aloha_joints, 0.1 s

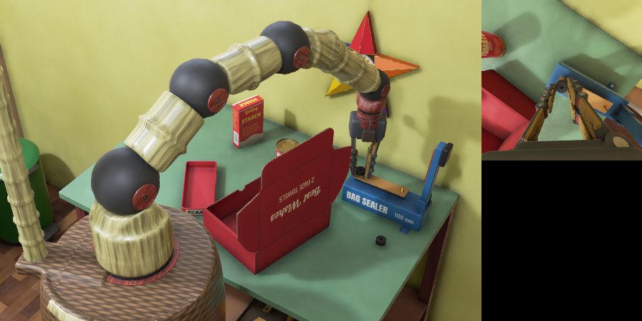R joints 33 57 23 52 1 48 135, 663 -411 112, 0 1 -100, 20 -98 -1, 26. Torso joints 456. Base. Camera -898 -463 1425, 74 19 -64, 24 -97 -1
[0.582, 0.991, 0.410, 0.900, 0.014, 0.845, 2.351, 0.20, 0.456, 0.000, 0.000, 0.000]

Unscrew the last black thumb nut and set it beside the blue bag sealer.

[0.582, 0.991, 0.411, 0.899, 0.015, 0.842, 1.824, 0.12, 0.456, 0.000, 0.000, 0.000]
